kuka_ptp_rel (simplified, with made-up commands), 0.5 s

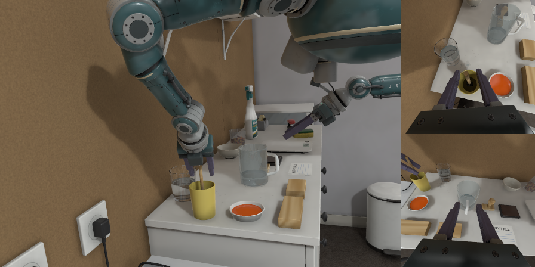R joints -7 42 -37 122 -157 33 5, 308 -62 165, 58 58 -57, 71 -71 0, 40. L joints 58 79 -121 116 -36 -21 -77, 279 246 120, 58 -33 -75, -50 -87 0, 40. Torso joints 696. Camera -457 563 393, 90 -39 -21, -42 -91 -8

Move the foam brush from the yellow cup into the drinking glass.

L: GRIP(0.0)
